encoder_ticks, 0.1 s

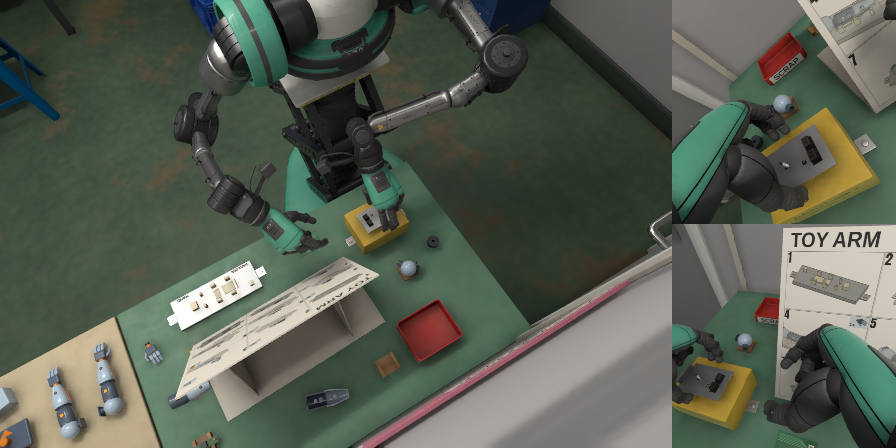R joints -11 33 28 130 74 -73 20, 404 -260 153, 1 65 -76, 100 -1 0, 26, tips 15 18 124, 15 75 125, 6 43 74, -10 40 66, -21 39 60. L joints 86 8 -99 108 38 -92 102, 411 -102 88, 2 1 -100, -100 0 -2, 65, tips 15 -8 125, 24 -87 125, 6 -87 125, -10 -40 66, -21 -39 59. Torso joints 226. Base. Camera 789 -367 1070, -38 15 -91, 49 87 -6
1918,2422,2367,3522,2888,1212,2277,26,15,18,124,15,75,125,6,43,74,-10,40,66,-21,39,60,3024,2144,922,3273,2475,997,3208,65,15,-8,125,24,-87,125,6,-87,125,-10,-40,66,-21,-39,59,226,0,0,2048

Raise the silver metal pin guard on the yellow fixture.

1918,2422,2367,3522,2887,1212,2277,26,15,19,125,15,76,125,6,44,74,-10,41,66,-21,39,59,3017,2141,911,3265,2465,1007,3214,66,15,-6,125,23,-87,125,7,-87,125,-10,-40,66,-21,-39,59,226,0,0,2048
